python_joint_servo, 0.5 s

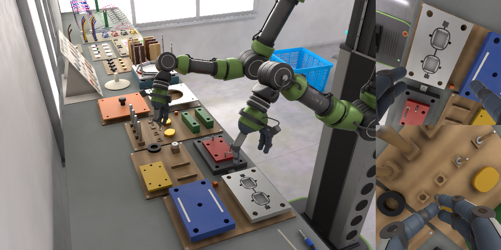R joints 9 19 84 29 -81 120, 620 -268 70, 1 -9 -100, -64 -77 7, 0, tips 0 -7 145, 12 8 147, -12 6 146. L joints -13 -2 127 -18 -89 -157, 468 164 166, -1 0 -100, 97 26 -1, 88, tips 0 53 146, 12 -52 147, -12 -52 147. Torso joints 686. Base. Camera 884 830 737, -28 -81 -52, -94 34 -3
right.servo_j([0.162, 0.325, 1.470, 0.513, -1.414, 2.097])
right.gripper.move(0.000)
right.move_thumb(0.000, -0.007, 0.145)
right.move_index(0.012, 0.008, 0.147)
right.move_middle(-0.012, 0.006, 0.146)
left.servo_j([-0.232, -0.036, 2.214, -0.311, -1.549, -2.742])
left.gripper.move(0.088)
left.move_thumb(0.000, 0.053, 0.146)
left.move_index(0.012, -0.052, 0.147)
left.move_middle(-0.012, -0.052, 0.147)
torso.move(0.686)
base.move(0.000, 0.000, 0.000)

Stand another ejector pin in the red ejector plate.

right.servo_j([-0.073, 0.149, 1.733, 0.392, -1.393, 2.345])
right.move_thumb(0.000, -0.003, 0.144)
right.move_index(0.012, 0.003, 0.146)
right.move_middle(-0.012, 0.005, 0.145)
left.servo_j([-0.232, -0.035, 2.213, -0.310, -1.549, -2.742])
